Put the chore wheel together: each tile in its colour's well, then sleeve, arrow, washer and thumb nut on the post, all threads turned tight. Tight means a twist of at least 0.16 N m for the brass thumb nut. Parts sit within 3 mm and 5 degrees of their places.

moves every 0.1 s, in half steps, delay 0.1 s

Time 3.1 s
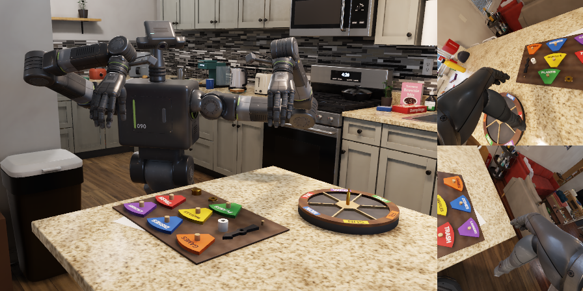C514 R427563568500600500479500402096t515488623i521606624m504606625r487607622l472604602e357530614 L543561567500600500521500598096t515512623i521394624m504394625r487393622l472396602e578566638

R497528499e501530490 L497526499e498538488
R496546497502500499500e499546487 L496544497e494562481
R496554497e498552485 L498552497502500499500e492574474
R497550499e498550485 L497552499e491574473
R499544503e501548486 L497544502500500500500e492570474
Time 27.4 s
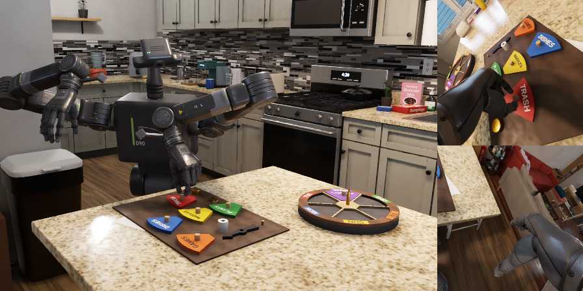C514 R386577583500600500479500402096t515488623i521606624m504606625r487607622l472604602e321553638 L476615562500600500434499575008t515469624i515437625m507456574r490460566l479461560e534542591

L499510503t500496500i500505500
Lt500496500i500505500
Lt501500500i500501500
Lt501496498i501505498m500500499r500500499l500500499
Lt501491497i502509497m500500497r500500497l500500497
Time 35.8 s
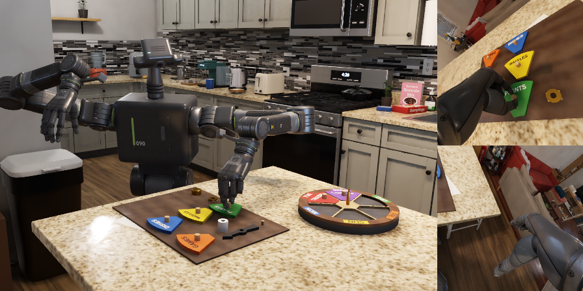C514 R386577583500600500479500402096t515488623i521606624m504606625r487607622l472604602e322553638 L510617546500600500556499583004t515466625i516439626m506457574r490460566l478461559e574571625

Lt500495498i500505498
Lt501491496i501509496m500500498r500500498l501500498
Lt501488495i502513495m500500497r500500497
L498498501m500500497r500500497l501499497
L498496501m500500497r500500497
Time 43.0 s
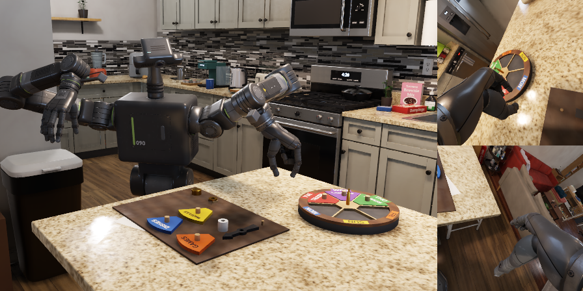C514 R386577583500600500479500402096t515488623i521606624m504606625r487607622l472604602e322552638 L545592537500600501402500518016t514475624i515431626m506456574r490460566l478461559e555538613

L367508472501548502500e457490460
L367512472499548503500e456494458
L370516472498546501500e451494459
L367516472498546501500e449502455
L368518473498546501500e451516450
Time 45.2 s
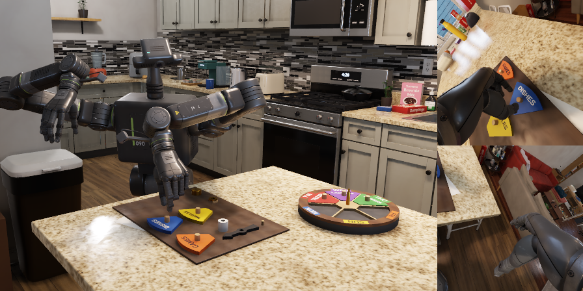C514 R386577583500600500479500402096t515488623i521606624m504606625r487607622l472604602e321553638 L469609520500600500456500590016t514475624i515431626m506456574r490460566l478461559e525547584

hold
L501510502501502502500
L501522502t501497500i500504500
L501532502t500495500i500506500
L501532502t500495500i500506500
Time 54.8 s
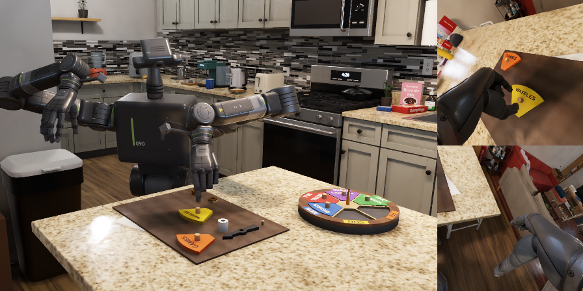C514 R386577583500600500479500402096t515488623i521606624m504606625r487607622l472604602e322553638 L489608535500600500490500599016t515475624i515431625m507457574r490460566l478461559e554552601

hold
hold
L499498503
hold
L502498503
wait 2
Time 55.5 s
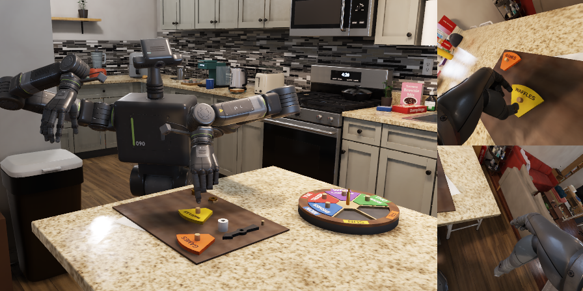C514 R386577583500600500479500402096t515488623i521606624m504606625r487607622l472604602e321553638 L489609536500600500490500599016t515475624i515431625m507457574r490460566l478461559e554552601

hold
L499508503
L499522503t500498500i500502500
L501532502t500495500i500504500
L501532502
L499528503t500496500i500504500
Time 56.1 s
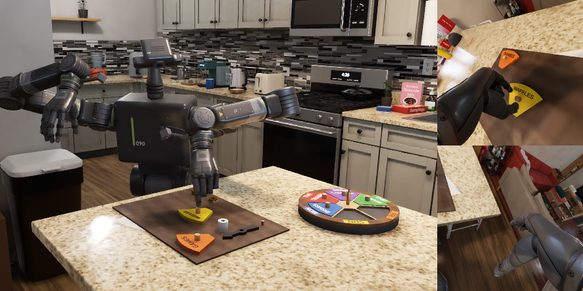C514 R386577583500600500479500402096t515488623i521606624m504606625r487607622l472604602e321553638 L489612536500600500490500599013t515473624i515433625m507457574r490460566l478461559e554554601

L499522503t500496500i500504500
Li500504500
Lt500496500i500504500
Lt500496500i500505500
Lt500496500
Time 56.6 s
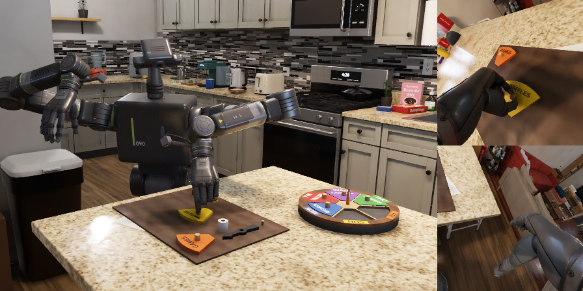C514 R386577583500600500479500402096t515488623i521606624m504606625r487607622l472604602e321553638 L489617536500600500490500599004t515467624i515439625m507457574r490460566l478461559e554555600

Lt500498499i500502499
Lt501494498i501506498m500500498r500500499l501500499
Lt501490496i502510496m500500497r500500497l501500497
Lt501489496i502511496m500500497
Lm500500497r500500497l501500497
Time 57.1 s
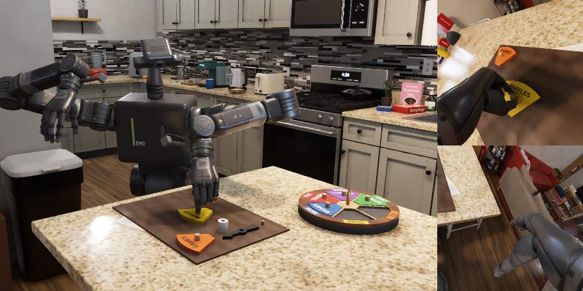C514 R386577583500600500479500402096t515488623i521606624m504606625r487607622l472604602e321553638 L489617536500600500490500599001t515465624i516441625m507456572r490460564l479461557e554555600

Lm500500497r500500497
L499492503m500500497l500499498
L501482502m500500497r500500497l500500498
L510468501498498501500
L528452500498494501500m500500497r500499497l500499498
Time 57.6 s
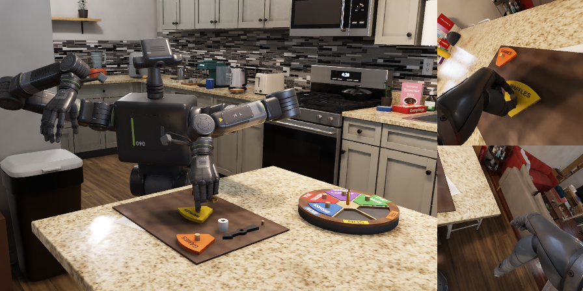C514 R386577583500600500479500402096t515488623i521606624m504606625r487607622l472604602e321553638 L489615536500600500490500599001t515465624i516441625m507456567r490460560l479460554e554555600

L556444498498488501500
L588446494498482501500m500500497r500499498l500499498
L613458493498478501500
L626466491498474501500
L629474492498474501500t501490497m500499499r500499499l500499500
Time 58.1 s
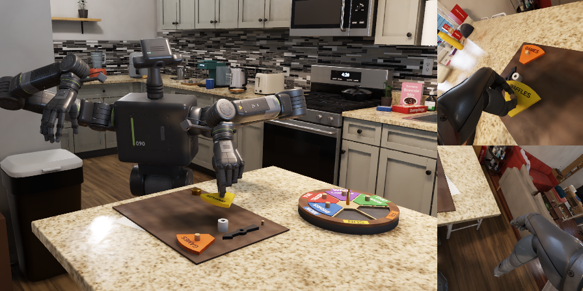C514 R386577583500600500479500402096t515488623i521606624m504606625r487607622l472604602e321553638 L508604534499600498477501597001t515465624i516441625m507456564r490459557l478459551e562556610

L627480493498474501500
L627484493498474501500
L629488492496474500500r499498499
L629492492496472500500
L627496493497472499500
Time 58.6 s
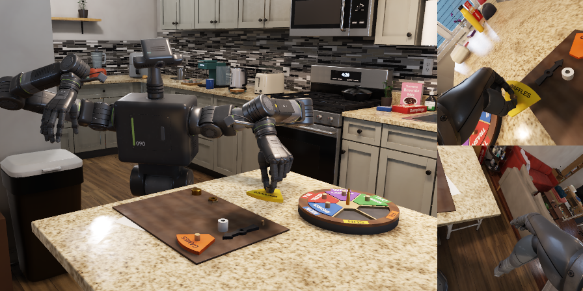C514 R386577583500600500479500402096t515488623i521606624m504606625r487607622l472604602e321553638 L540601531497600496456502590002t515465624i516441625m507455563r490457556l478458551e571564622

L626496491497474499500
L626500491497474499500
L626504491496474500500
L626510491496474500500
L620514492496474500500
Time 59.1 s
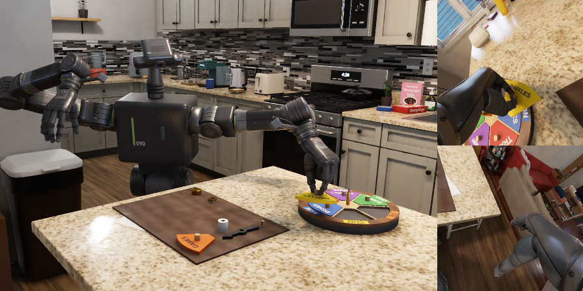C514 R386577583500600500479500402096t515488623i521606624m504606625r487607622l472604602e321553638 L569601529498600494438503579002t515465624i516441625m507455563r490457556l478458551e574570627

L600518494497478499500
L573520495497484499500
L546524497499490498500
L524518498499494498500
L509508500
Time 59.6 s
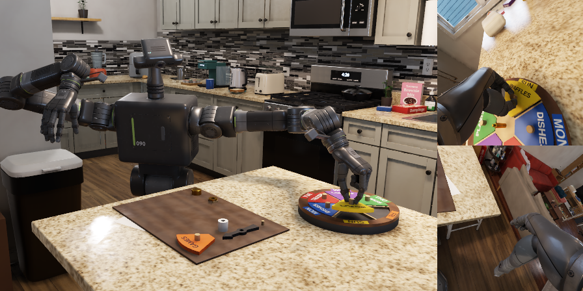C514 R386577583500600500479500402096t515488623i521606624m504606625r487607622l472604602e321553638 L592607527498600492426504567002t515465624i516441625m507455563r490457556l478458551e574571627

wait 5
L497496502
hold
hold
hold
L499510503498498501500
L500522504497496504500
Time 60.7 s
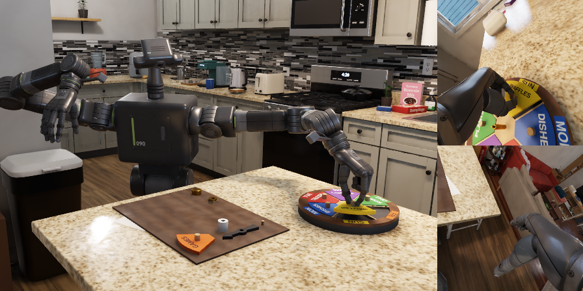C514 R386577583500600500479500402096t515488623i521606624m504606625r487607622l472604602e321553638 L593608527499600491425505566002t515465624i516441625m507455563r490457556l478458551e574571627

L502522508497496504500
L501510511499498503500
L499504507504500500500
L497502502511500499500
L496504497512500498500
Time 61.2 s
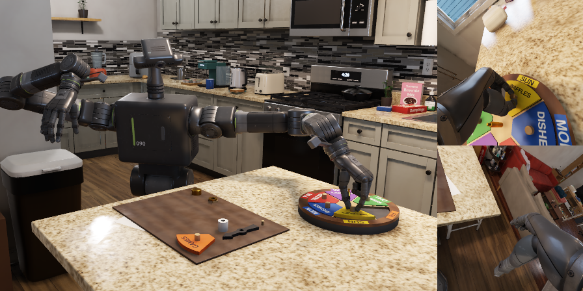C514 R386577583500600500479500402096t515488623i521606624m504606625r487607622l472604602e321553638 L593612528497600491424504565002t515465624i516441625m507455563r490457556l478458551e575573628

L498504497511500499500
L499502498506500499500t502490497
hold
hold
Lt501492498i501508498
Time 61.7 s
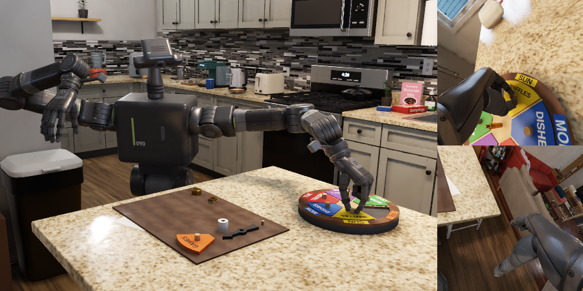C514 R386577583500600500479500402096t515488623i521606624m504606625r487607622l472604602e321553638 L593614528498600498424500565002t516465624i516441625m507455563r490457556l478458551e573569624

Lt500497499i500503499
L498496501t500501500i500499500
Lt500501500i500499500
Lt500502500i500498500
Lt500502500i500498500
Lt500506500i500494500m500500502r500501501l500501501
Lt500506500m500500504r500501502l500500503
Lt500505500i499495500m500501504r500502506l500501504
Lm499500506r500501504l501502506
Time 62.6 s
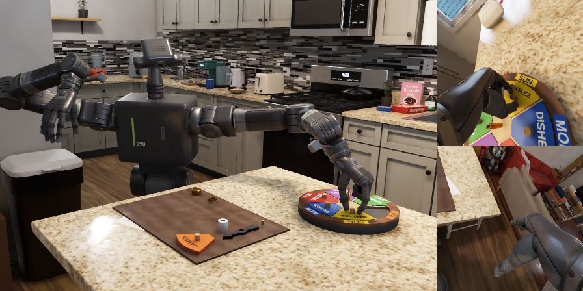C514 R386577583500600500479500402096t515488623i521606624m504606625r487607622l472604602e321553638 L593614528498600498424500565012t515472624i516434625m507455565r490458557l478458552e573569624

Lm499500506r500501507l501502504
L499494503m500500502l501500502
L499488503m500500502r500501503l501500501
L499476503m500500502r500500501l500500501
L493466499500502500500r500500501
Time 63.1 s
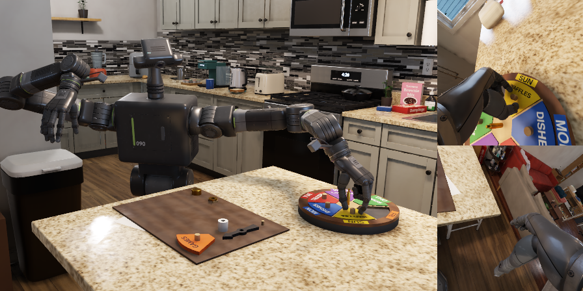C514 R386577583500600500479500402096t515488623i521606624m504606625r487607622l472604602e321553638 L593613528498600498424500565015t515474624i515432625m506456571r490460565l479460558e573569624

L473456492500508500500m500500502
L447450484502516499500
L414454473502526499500l501501501
L389464466502534499500m500500501
L375476462500538500500
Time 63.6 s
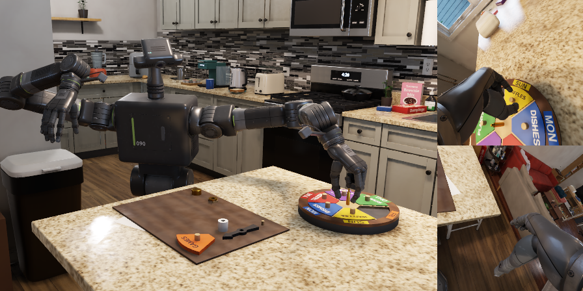C514 R386577583500600500479500402096t515488623i521606624m504606625r487607622l472604602e321553638 L585603525498600499431499572015t515474624i515432625m506456574r490460566l478461559e571564622

L372480460500538500500
L373486462500538500500e471472461
L372490460500540500500e467474459
L372496460500540500500e465478458
L372496460498540501500e459476452
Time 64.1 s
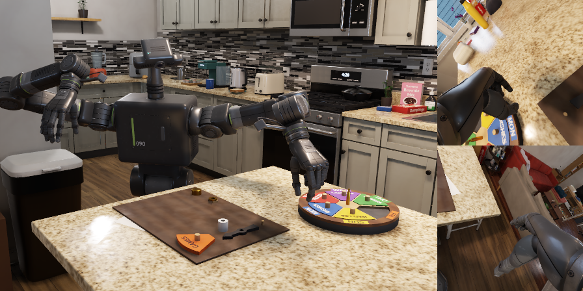C514 R386577583500600500479500402096t515488623i521606624m504606625r487607622l472604602e321553638 L554600515499600500458499591015t515474624i515432625m506456574r490460566l479461560e565557613

L370500461498538501500e455482449
L373500462500538500500
L372504460500538500500
L373506459500540500500
L373512462498540501500
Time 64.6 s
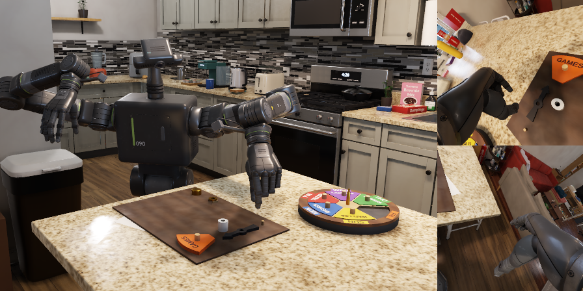C514 R386577583500600500479500402096t515488623i521606624m504606625r487607622l472604602e322553638 L526600505499600501486499599015t515474624i515432625m506456574r490460566l479461560e553552600

L375516462498538501500
L393520469498532501500
L412522474498526501500
L443524484498518501500
L466522492498510501500
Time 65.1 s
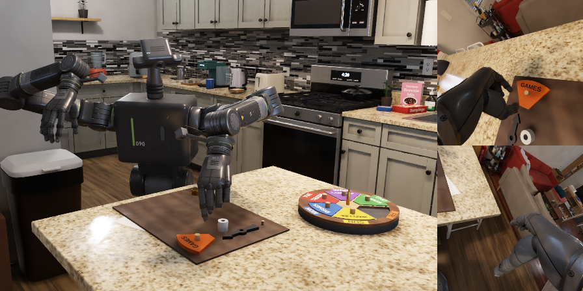C514 R386577583500600500479500402096t515488623i521606624m504606625r487607622l472604602e322553638 L495605495500600501519499598015t515474624i515432625m506456574r490460566l479461560e537553588

L485514497
L496504500500502500500
hold
hold
hold
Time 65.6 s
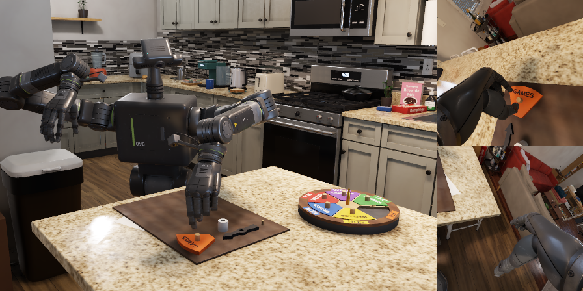C514 R386577583500600500479500402096t515488623i521606624m504606625r487607622l472604602e321553638 L490609493500600501524499597015t515474624i515432625m506456574r490460566l479461560e534555585

hold
hold
L503498501
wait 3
L500508504497500499500
L500520504t500498500i500502500
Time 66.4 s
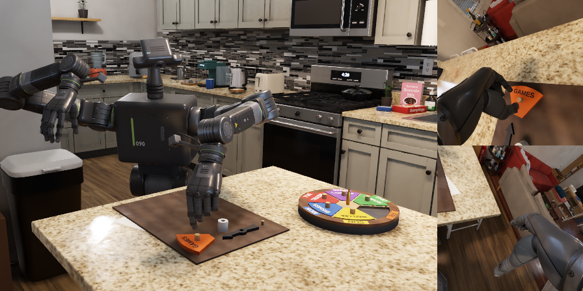C514 R386577583500600500479500402096t515488623i521606624m504606625r487607622l472604602e321553638 L490609493500600501524499597015t515474624i515432625m506456574r490460566l479461560e534555585

L500530504t500496500i500504500
L501532502i500504500
L501528502t500497500i500505500
L499520503t500497500i500505500
L499510503t500497500i500505500
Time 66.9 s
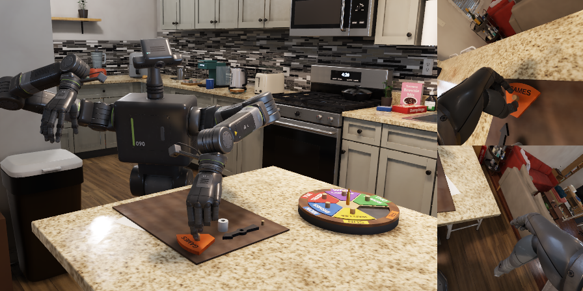C514 R386577583500600500479500402096t515488623i521606624m504606625r487607622l472604602e321553638 L491616493500600500524500597009t515470624i515436625m506456574r490460566l479461560e535557585

Lt500497500i501505500
Lt500497500i501505500
Lt500497500
Li500504498r500500499
L499490503t501493498i501507497m500500497r500500497l500499498
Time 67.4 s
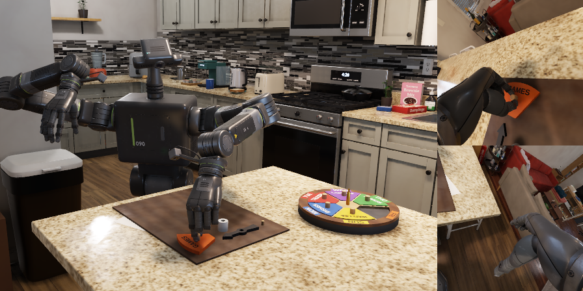C514 R386577583500600500479500402096t515488623i521606624m504606625r487607622l472604602e321553638 L491617493500600500524500597004t515467624i516442626m506456574r490460566l479461560e535557585

L499480503t501489496i502511496l501500497
L510462506500494500500i502510497m500500497r500500497l501500497
L530448513500486500500t501489497i502511497m500500497r500500497l501499497
L558436522498474501500t501490497m500500497r500500497l501500498e536474530
L586434534498460501500i501511496m500500497r500500497l500500498e551472545
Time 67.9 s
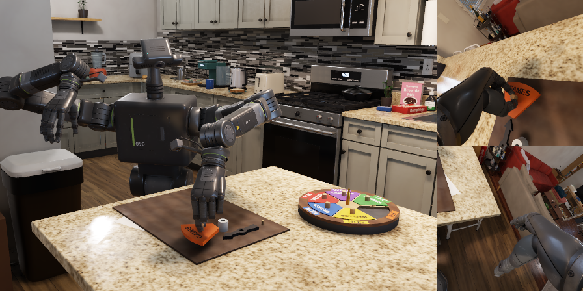C514 R386577583500600501479500402096t515488623i521606624m504606625r487607622l472604602e321553638 L494610495500600500518500598002t515466624i517442626m506456570r490460562l479460555e537555586

L608436540498450501500m500500497r500499497l500500498
L619444543498444501500
L621452544498444501500m500500497r500499497l500499498
L624458545498442501500
L624462545498442501500m500500497r500499498l500499498
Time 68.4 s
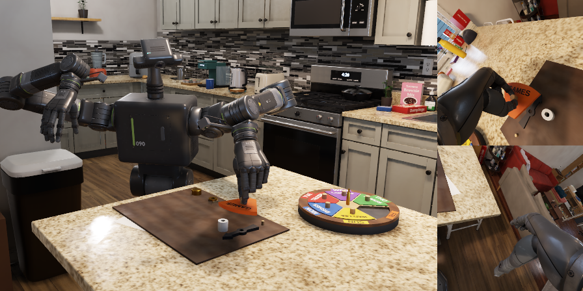C514 R386577583500600500479500402096t515488623i521606624m504606625r487607622l472604602e321553638 L521597504499600497475502597002t515467624i516443625m507456566r490459558l478460552e550548599

L624468545498442501500
L625472547497442499500e536508539
L628474547499440498500m500499499r499498499l500499500e531510535
L625480547499440498500e526512529
L627482546499440498500
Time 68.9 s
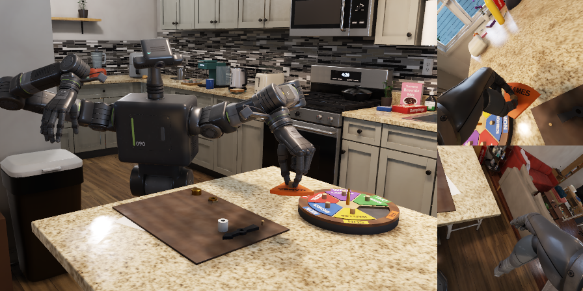C514 R386577583500600500479500402096t515488623i521606624m504606625r487607622l472604602e321553638 L552590515500600495432504573003t515467624i516443625m507455563r490457556l478458551e560549610

L627490546499440498500
L627494546497440499500
L626502548499440498500
L628510547498440497500
L622524546498442497500
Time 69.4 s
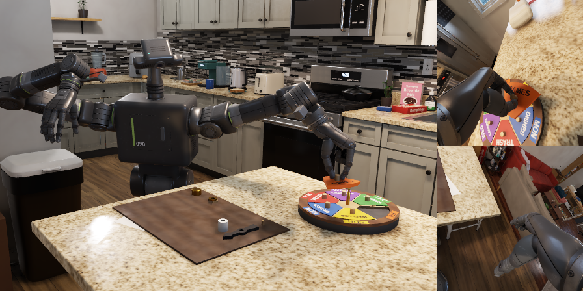C514 R386577583500600500479500402096t515488623i521606624m504606625r487607622l472604602e322553638 L584589526503600494405505531003t515467624i516443625m507455563r489457556l478458551e564552615

L616540543498444497500
L599556536499452498500
L572566526499466498500
L541562516501480497500
L519550510501490497500
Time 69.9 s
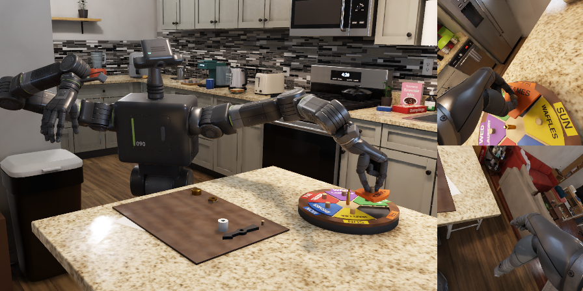C514 R386577583500600500479500402096t515488623i521606624m504606625r487607622l472604602e321553638 L608602534506600494401506492003t515467624i516443625m507455563r489457556l478458551e565556613

L505528504
L499512503
hold
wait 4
L497496502
hold
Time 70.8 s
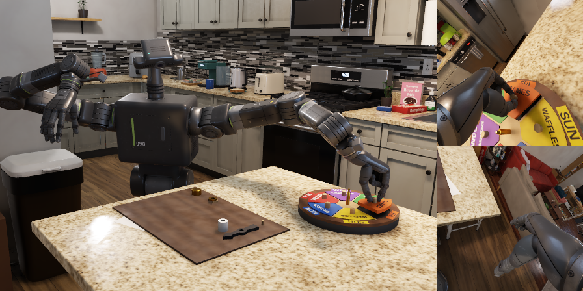C514 R386577583500600500479500402096t515488623i521606624m504606625r487607622l472604602e321553638 L610608535507600495401507489003t515467624i516443625m507455563r489457556l478458551e565559613

hold
Lt502489497
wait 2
L497500504497496499500
L498508505496492497500
L498512505496492497500
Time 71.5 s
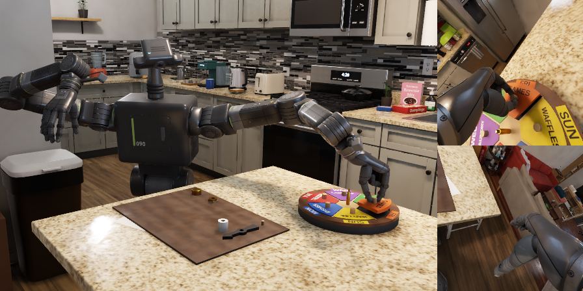C514 R386577583500600500479500402096t515488623i521606624m504606625r487607622l472604602e321553638 L610608534507600495401507489003t515467624i516443625m507455563r489457556l478458551e565559613

L497514504
L494510506
L492508507501500502500
L496504505503500505500
L498504501508500509500
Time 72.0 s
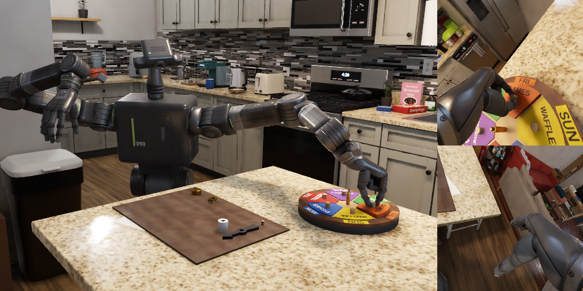C514 R386577583500600500479500402096t515488623i521606624m504606625r487607622l472604602e321553638 L609612535509599493401507485003t515466624i516443625m507455563r489457556l478458551e566560613

L502504499508500509500
L502504499508500509500
hold
hold
hold
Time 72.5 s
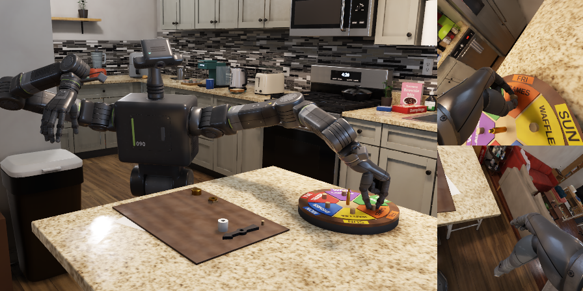C514 R386577583500600500479500402096t515488623i521606624m504606625r487607622l472604602e321553638 L609614535502600499401502485002t516466624i516442625m507455563r489457556l478458551e563560609

Lt501495498i501505498
Lt500499500i500499500
Lt500501500
Lt500501500i500499500
Lt500502500i499498500
Lt500503500i499497500
Lt500507500i499492500m500502503r500502504l501502502
Lt500505500m500501503r500501503l500501503
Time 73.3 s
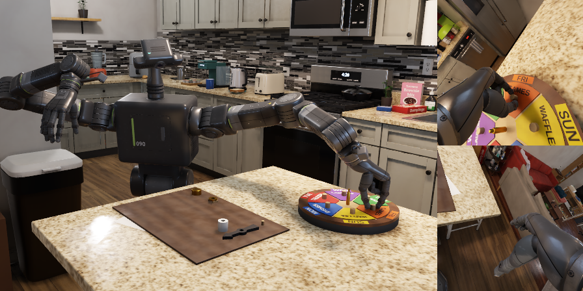C514 R386577583500600500479500402096t515488623i521606624m504606625r487607622l472604602e321553638 L609614535502600499401501485008t515470624i515438626m507455563r489457556l478458551e563560609

Li500495500m500501507r500502507l501502505
Lt500501500m500499505r500500504l500501504
Lm500500503r500500504l500500502
Lm500500502r500500502l500500502
L499494503m499500502r500500502
L499490503
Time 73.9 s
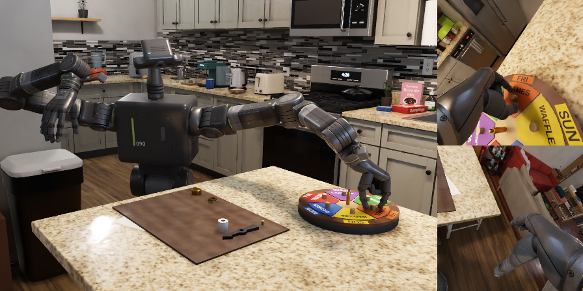C514 R386577583500600500479500402096t515488623i521606624m504606625r487607622l472604602e321553638 L609614535502600499401501485015t515474624i515432626m507456570r490459564l478460557e563560609

L497482504m500500502r500501501l501500501
L497470502m500500502r500501501l501500501
L484460500500508500500m500500502
L460450495500522500500m500500502r500500501
L428452490500542500500
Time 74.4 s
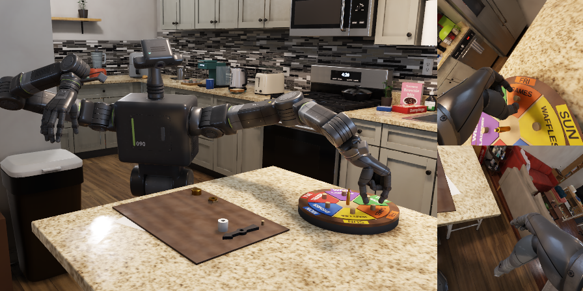C514 R386577583500600500479500402096t515488623i521606624m504606625r487607622l472604602e321553638 L609609535502600499401501486015t515474624i515431626m506456573r490460565l479460559e563558609

L399460484500558500500
L381474480500566500500t500506500i500495500e525510541
L373480478500572500500i500494500
L374486477501572502500t500505500
L374490477501572502500
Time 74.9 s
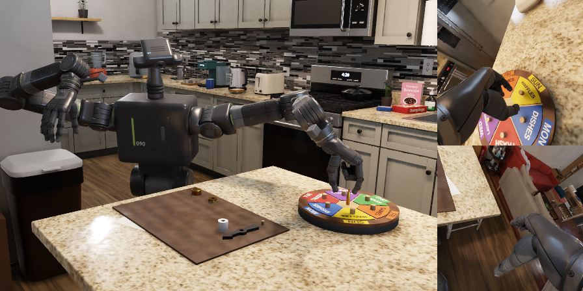C514 R386577583500600500479500402096t515488623i521606624m504606625r487607622l472604602e321553638 L585601530501600498406502533022t515479624i515428626m506456574r490459566l479460559e568558619

L374494477501570502500
L375496478501570502500
L373500478501572502500
L374502477501572502500
L372504476500572500500
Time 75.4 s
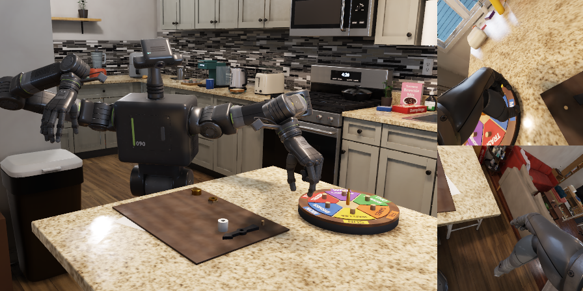C514 R386577583500600500479500402096t515488623i521606624m504606625r487607622l472604602e321553638 L554600524500600499441501581024t515480624i515426626m506456574r490459566l479460559e568557619

L374508477500572500500
L373512478501572502500e476490465
L374514477501572502500e472496458
L383520479501566502500
L400524481499556503500
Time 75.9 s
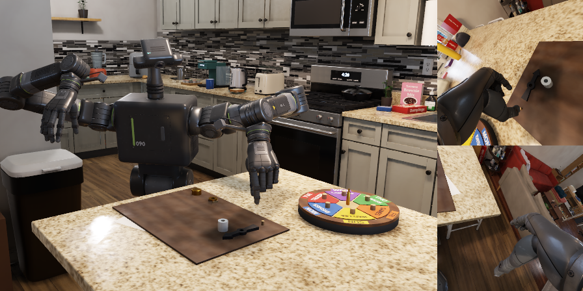C514 R386577583500600500479500402096t515488623i521606624m504606625r487607622l472604602e322553638 L523602518501600500499500600024t515480624i515426626m506456574r490459566l479460559e562553611

L423526486499542503500
L451526491498528501500
L475520496498514501500
L490510499500506500500
hold
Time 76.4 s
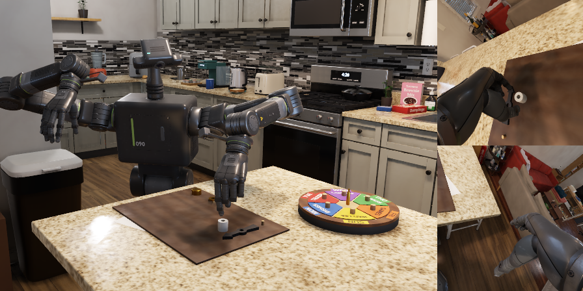C514 R386577583500600500479500402096t515488623i521606624m504606625r487607622l472604602e322553638 L506609515501600499532500595024t515480624i515426626m506456574r490459566l479460559e557554604

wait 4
L501498502
hold
hold
L499498503
hold
L498500501
L496508497
L495520496499500503500
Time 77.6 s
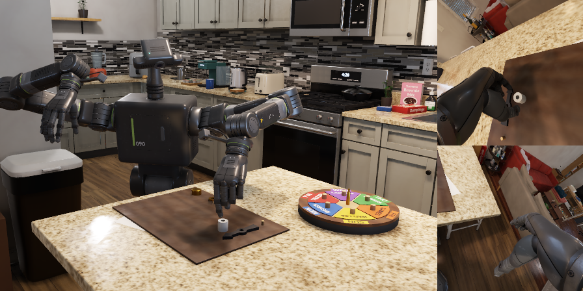C514 R386577583500600500479500402096t515488623i521606624m504606625r487607622l472604602e322553638 L506609515500600500532500595024t515480624i515426626m506456574r490459566l479460559e556554603

L496530497
L500534500
L499528503
L498518501
L498508501
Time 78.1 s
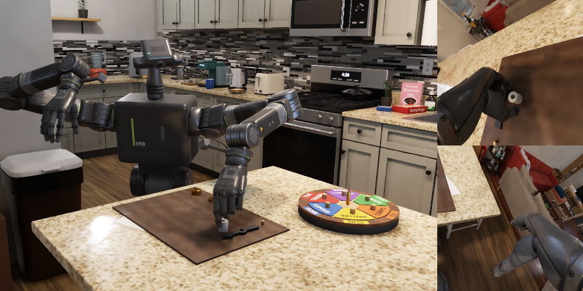C514 R386577583500600500479500402096t515488623i521606624m504606625r487607622l472604602e322553638 L506616514499600500532500595024t515480624i515426626m506456574r490459566l479460559e556556602

hold
L499498503
Lt500497500i500503500
Lt500495500i500506500
hold
